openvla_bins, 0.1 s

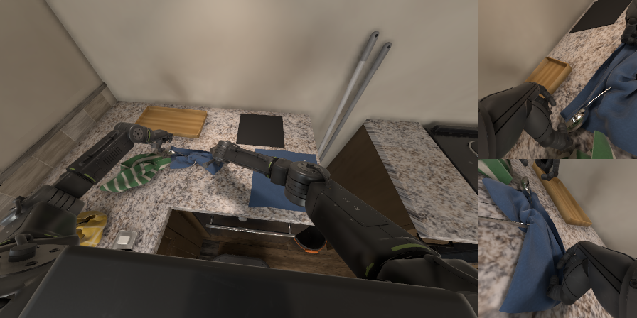R -107 11 764, 0 58 81, -43 -73 52, 7, tips 15 26 90, 15 53 91, 5 36 62, -8 34 55, -18 33 50. L -336 -60 748, -1 58 81, -34 76 -55, 22, tips 14 -16 90, 14 -63 91, 5 -36 62, -8 -34 56, -18 -33 50. Base. Head 6 54. Camera 1540, 0 -58 -81

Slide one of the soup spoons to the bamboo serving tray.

128 128 128 128 128 128 27 128 128 128 128 128 128 128 128 128 128 128 128 128 128 128 128 129 128 128 128 128 55 128 125 127 128 131 127 128 128 127 128 128 127 128 128 127 128 128 128 128 128
